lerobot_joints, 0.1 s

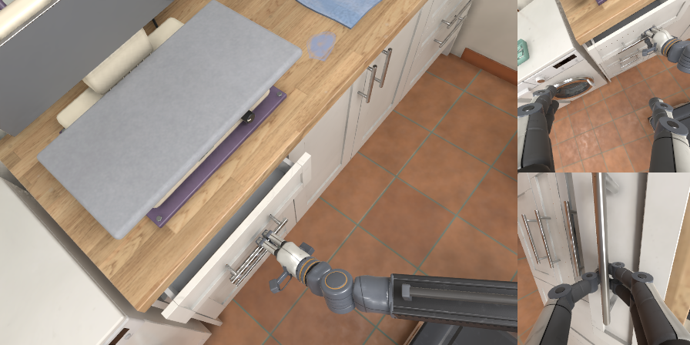R joints -33 72 194 -61 -32 75, 757 147 790, 87 1 -50, 50 0 87, 0, tips 0 -5 143, 12 0 145, -12 0 145. L joints 34 114 20 19 -85 28, 521 396 1073, 56 -1 -83, -43 -86 -28, 126, tips 0 75 145, 12 -74 147, -12 -74 147. Torso joints 589. Camera 513 266 1710, 37 -24 -90, -74 -66 -13
{"right_j1.pos": -32.5, "right_j2.pos": 72.4, "right_j3.pos": 193.9, "right_j4.pos": -61.3, "right_j5.pos": -31.7, "right_j6.pos": 74.7, "right_grip.pos": 0, "right_thumb_x.pos": 0.0, "right_thumb_y.pos": -4.7, "right_thumb_z.pos": 143.4, "right_index_x.pos": 11.5, "right_index_y.pos": 0.4, "right_index_z.pos": 144.6, "right_middle_x.pos": -11.5, "right_middle_y.pos": 0.4, "right_middle_z.pos": 144.6, "left_j1.pos": 34.4, "left_j2.pos": 113.8, "left_j3.pos": 20.3, "left_j4.pos": 19.0, "left_j5.pos": -85.1, "left_j6.pos": 28.0, "left_grip.pos": 100, "left_thumb_x.pos": 0.0, "left_thumb_y.pos": 75.2, "left_thumb_z.pos": 145.4, "left_index_x.pos": 11.5, "left_index_y.pos": -74.1, "left_index_z.pos": 146.5, "left_middle_x.pos": -11.5, "left_middle_y.pos": -74.1, "left_middle_z.pos": 146.5, "t1.pos": 589.0}

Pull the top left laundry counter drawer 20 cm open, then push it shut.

{"right_j1.pos": -34.9, "right_j2.pos": 71.6, "right_j3.pos": 160.9, "right_j4.pos": -63.4, "right_j5.pos": -33.3, "right_j6.pos": 77.9, "right_grip.pos": 0, "right_thumb_x.pos": 0.0, "right_thumb_y.pos": 16.6, "right_thumb_z.pos": 129.8, "right_index_x.pos": 11.5, "right_index_y.pos": -15.7, "right_index_z.pos": 135.3, "right_middle_x.pos": -11.5, "right_middle_y.pos": -15.7, "right_middle_z.pos": 135.3, "left_j1.pos": 34.4, "left_j2.pos": 113.9, "left_j3.pos": 19.6, "left_j4.pos": 19.1, "left_j5.pos": -85.1, "left_j6.pos": 28.0, "left_grip.pos": 100, "left_thumb_x.pos": 0.0, "left_thumb_y.pos": 75.2, "left_thumb_z.pos": 145.4, "left_index_x.pos": 11.5, "left_index_y.pos": -74.1, "left_index_z.pos": 146.5, "left_middle_x.pos": -11.5, "left_middle_y.pos": -74.1, "left_middle_z.pos": 146.5, "t1.pos": 589.3}
